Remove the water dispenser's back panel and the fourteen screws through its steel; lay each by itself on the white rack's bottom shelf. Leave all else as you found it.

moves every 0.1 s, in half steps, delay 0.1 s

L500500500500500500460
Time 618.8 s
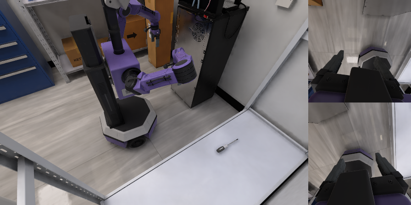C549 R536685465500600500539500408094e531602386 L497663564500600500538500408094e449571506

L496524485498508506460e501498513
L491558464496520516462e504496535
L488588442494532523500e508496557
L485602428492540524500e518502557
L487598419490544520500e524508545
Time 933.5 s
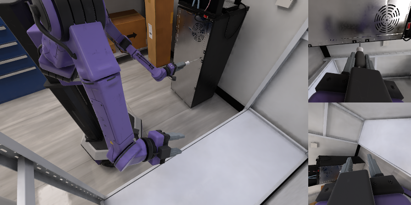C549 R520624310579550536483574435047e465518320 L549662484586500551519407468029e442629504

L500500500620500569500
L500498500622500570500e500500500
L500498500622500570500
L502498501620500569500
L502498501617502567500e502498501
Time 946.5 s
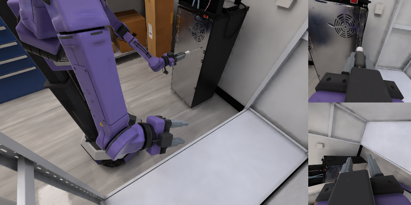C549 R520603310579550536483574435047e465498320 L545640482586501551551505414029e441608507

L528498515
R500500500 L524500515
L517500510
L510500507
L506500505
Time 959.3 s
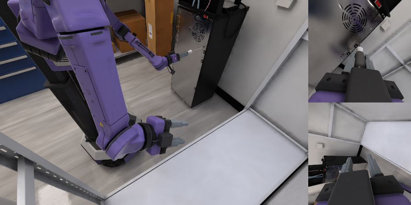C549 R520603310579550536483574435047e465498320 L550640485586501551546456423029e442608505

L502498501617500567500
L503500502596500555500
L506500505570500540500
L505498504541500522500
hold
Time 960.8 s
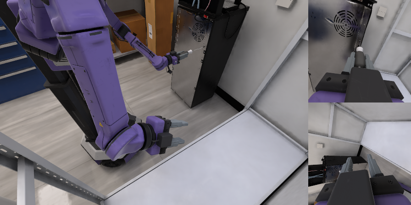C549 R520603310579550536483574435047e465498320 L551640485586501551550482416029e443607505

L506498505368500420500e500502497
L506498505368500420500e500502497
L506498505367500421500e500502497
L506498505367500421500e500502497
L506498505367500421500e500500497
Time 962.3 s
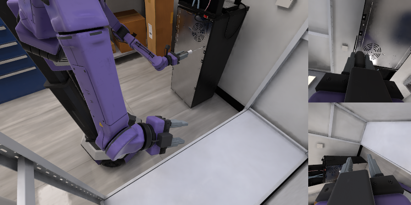C549 R520603310579550536483574435047e465498320 L551640485586500551449502586029e441609504

L506500505368502423500e500500500
L506500505368502423500e498502499
L505498504376500426500e498502499
L502498501414500448500
L498498499460500476500
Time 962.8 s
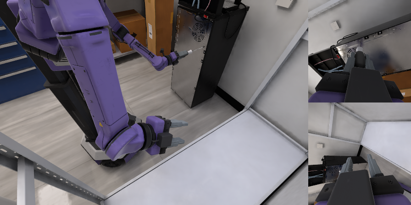C549 R520603310579550536483574435047e465498320 L550640485586500551474586544029e441609503

L497498498503500500500
L498498499530500517500
L498498499560500533500e498500499
L498498499587500550500
L498500499607500560500e498500499
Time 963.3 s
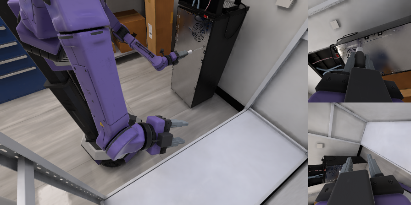C549 R520603310579550536483574435047e465498320 L550640485586500552473585545029e441609504

L500500500617500567500
L500500500621500568500e499500502
L502498501620500569500
L500498500620500569500e498500503
L500498500620500569500
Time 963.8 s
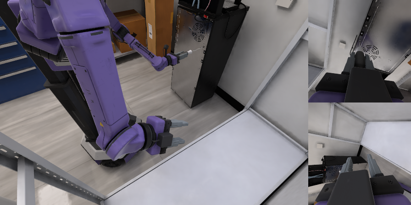C549 R520603310579550536483574435047e465498320 L550640485586499551449509585029e441609504

L500498500620500569500e499498502
L500500500622500570500
L500498500622500570500e499498502
L500498500622500570500
L500498500620502569500e498498503
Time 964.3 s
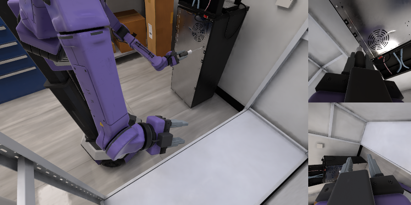C549 R520603310579550536483574435047e465498320 L550640485586500551467424556029e441609504

L502498501620502569500
L500500503620500569500e499500502
L500500500621500568500
L500498500623500569500
L500498500622500570500e502498501
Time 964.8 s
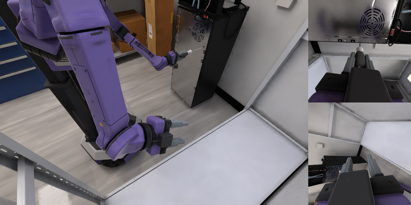C549 R520603310579550536483574435047e465498320 L550640485586500551512403479029e441609505

L500498500620500569500
L500498500620500569500e500500500
L500498500620500569500
L500498500622500570500e501500498
L500498500622500570500
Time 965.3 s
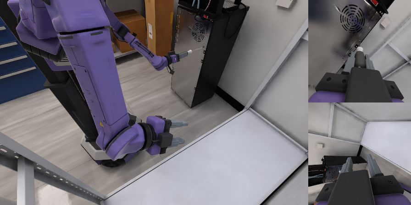C549 R520603310579550536483574435047e465498320 L550640485586501551546456423029e442608505

L502500501617500567500
L503500502596500555500e503498500
L506500505571500539500
L505498504541500522500
hold
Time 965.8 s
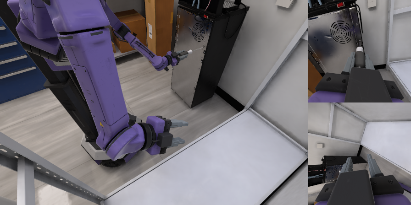C549 R520603310579550536483574435047e465498320 L550640485586500551547541422029e442608505

hold
hold
hold
hold
L505498504461502475500
L506498505422502451500e500500500
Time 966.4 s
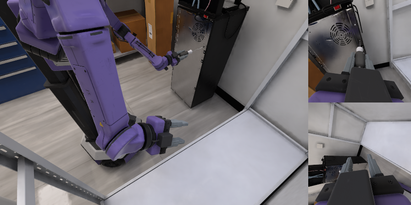C549 R520603310579550536483574435047e465498320 L550640485586501552545546424029e442608505

L506498505389500432500e500502497
L508498503374500424500e498502496
L506498505371500422500e500502497
L506498505370500421500e498502499
L506498505370502421500e498500499
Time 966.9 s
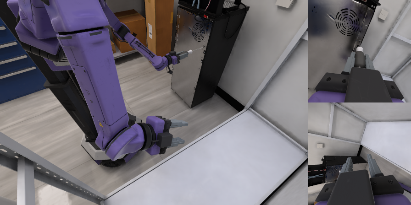C549 R520603310579550536483574435047e465498320 L550640485586501551549472418029e442608504

L506498505368500420500e498500499
L506498505367500421500e498500499
L506498505367500421500
L506498505367500421500
L506498505367500421500e500500500
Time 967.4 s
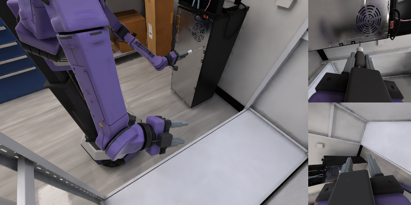C549 R520603310579550536483574435047e465498320 L550640485586500551513403478029e441609504

L506498505368500423500e498502499
L506498505368500423500e497502498
L506498505368500423500e500502497
L506498505367500421500e500500497
L506500505367500421500e501500498
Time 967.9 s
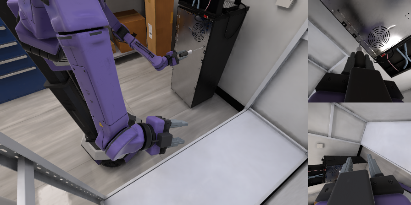C549 R520603310579550536483574435047e465498320 L550640485586500551465428560029e441609504

L506500505368500420500e501500498
L506500505368500420500e501500498
L506500505367502421500
L506498505367502421500e500500500
L506498505368502423500
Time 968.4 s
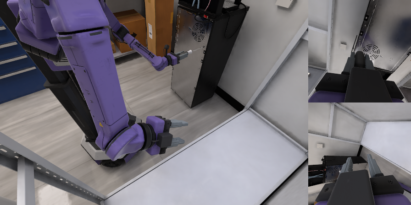C549 R520603310579550536483574435047e465498320 L550640485586500551450523584029e441609503

L506498505368502423500e500502497
L505498504376500426500e500500497
L502498501414500448500
L498498499460500476500
L497498498503500500500
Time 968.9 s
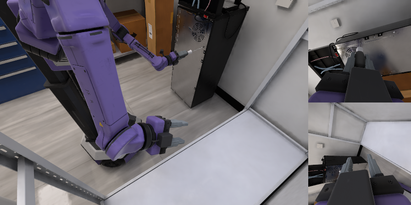C549 R520603310579550536483574435047e465498320 L550640485586500552481593532029e440610503

L498498499528500515500
L498498499560500533500e499502502
L500498500587500550500
L500498500608500563500e497502500
L500498500617500567500
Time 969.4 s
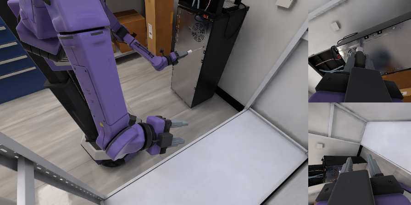C549 R520603310579550536483574435047e465498320 L550640485586500552470581551029e440610503

L500498500620500569500
L502500501621500568500e500498500
L500500500621500568500
L500500500621500568500
L500498500622500570500e499500502
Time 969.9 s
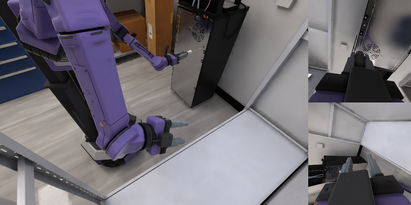C549 R520603310579550536483574435047e465498320 L550640485586499551449500586029e440610503

L502498501622500570500
L500498500622500570500
L500498500620500569500e499500502
L500498500620500569500
L499498502620500569500
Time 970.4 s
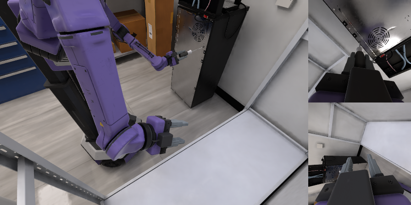C549 R520603310579550536483574435047e465498320 L550640484586500551471418549029e441609504

L499500502621500568500e499498502
L499500502623500569500
L500498500622500570500e498500499
L500498500622500570500
L500498500620500569500e500500500
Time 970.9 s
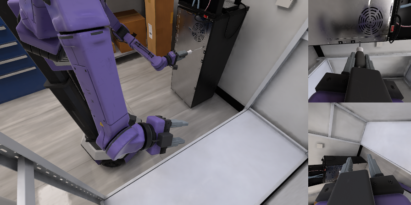C549 R520603310579550536483574435047e465498320 L550640485586500551518406471029e441609504

L500500500620500569500
L500498500620500569500e500500500
L502498501620500569500
L502498501622500570500e500500500
L502498501617500567500
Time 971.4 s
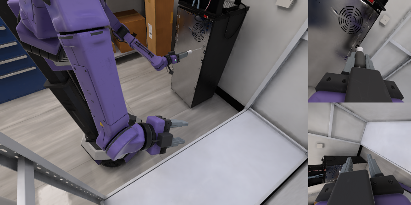C549 R520603310579550536483574435047e465498320 L550640485586501551549474417029e441609505

L503498502596500555500
L506498505571500539500
L505498504541500522500
hold
hold
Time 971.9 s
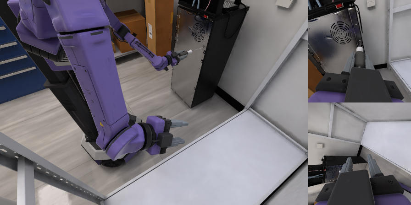C549 R520603310579550536483574435047e465498320 L550640485586501551546543422029e442608505

hold
hold
hold
L505500504461500475500e498502496
L506498505422500451500
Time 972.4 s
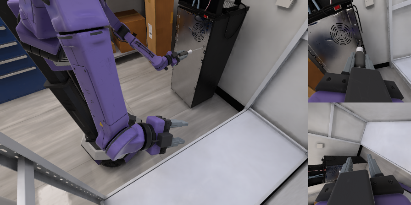C549 R520603310579550536483574435047e465498320 L550640485586501551546546424029e442608505

L506498505389500432500e498502496
L506498505376500426500e498502496
L506498505371500422500e498502496
L506498505370500421500e500502497
L506498505368500420500
